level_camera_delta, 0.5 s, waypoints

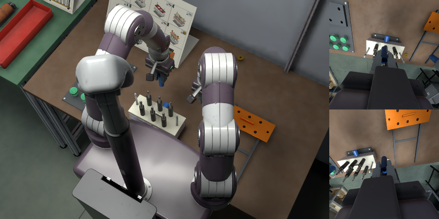R 108 1314 716, 0 100 -1, 86 -1 -51, 18. L -55 1307 815, 0 100 -1, 85 0 -52, 18. Base. Camera 1573, -3 89 46, 100 3 0

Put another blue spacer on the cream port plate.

R499500500500500500482 L499500500500500500482 B443579499
